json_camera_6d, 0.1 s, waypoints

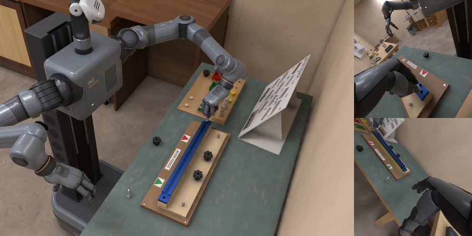R -328 231 1161, -6 71 70, 99 11 -2, 96, tips 17 -13 122, 29 106 123, 6 107 125, -18 107 121. L 134 -22 1564, -10 74 67, 69 -43 58, 0, tips 17 -42 123, 24 -57 125, 6 -51 124, -13 -42 58. Camera 1179, 6 -71 -70
{"right": {"position": [-0.328, 0.231, 1.161], "rotation": [0.089, -0.693, 0.716, 0.994, 0.106, -0.021], "gripper": 0.096, "thumb": [0.017, -0.013, 0.122], "index": [0.029, 0.106, 0.123], "middle": [0.006, 0.107, 0.125], "ring": [-0.018, 0.107, 0.121]}, "left": {"position": [0.134, -0.022, 1.564], "rotation": [-0.715, -0.521, 0.466, 0.692, -0.432, 0.579], "gripper": 0.000, "thumb": [0.017, -0.042, 0.123], "index": [0.024, -0.057, 0.125], "middle": [0.006, -0.051, 0.124], "ring": [-0.013, -0.042, 0.058]}}

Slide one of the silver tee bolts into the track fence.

{"right": {"position": [-0.329, 0.232, 1.161], "rotation": [0.090, -0.693, 0.715, 0.994, 0.107, -0.022], "gripper": 0.096, "thumb": [0.017, -0.013, 0.122], "index": [0.029, 0.106, 0.124], "middle": [0.006, 0.107, 0.125], "ring": [-0.018, 0.107, 0.121]}, "left": {"position": [0.135, -0.010, 1.576], "rotation": [-0.719, -0.515, 0.466, 0.688, -0.437, 0.579], "gripper": 0.000, "thumb": [0.017, -0.046, 0.122], "index": [0.024, -0.053, 0.124], "middle": [0.006, -0.050, 0.123], "ring": [-0.013, -0.042, 0.059]}}
